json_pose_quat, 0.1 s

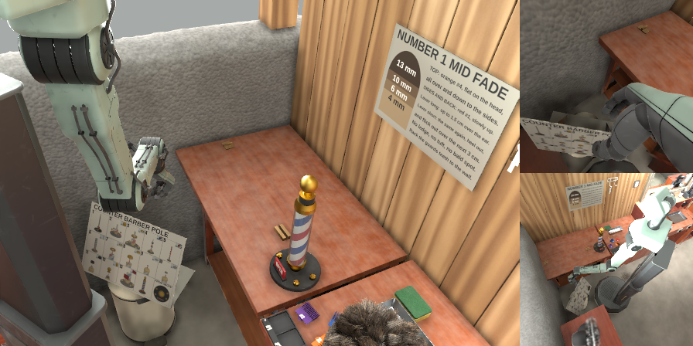R 454 299 786, -41 30 -86, 88 -11 -46, 60, tips 19 17 149, 31 95 150, 8 96 150, -13 48 80. Base. Camera -323 -575 1836, 68 37 -64, 51 -86 5
{"arm": {"position": [0.454, 0.299, 0.786], "rotation": [0.253, -0.741, -0.618, 0.065], "gripper": 0.060, "thumb": [0.019, 0.017, 0.149], "index": [0.031, 0.095, 0.150], "middle": [0.008, 0.096, 0.150], "ring": [-0.013, 0.048, 0.080]}, "base": [0.000, 0.000, 0.000]}

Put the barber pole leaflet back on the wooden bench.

{"arm": {"position": [0.454, 0.335, 0.781], "rotation": [0.262, -0.684, -0.675, 0.091]}}
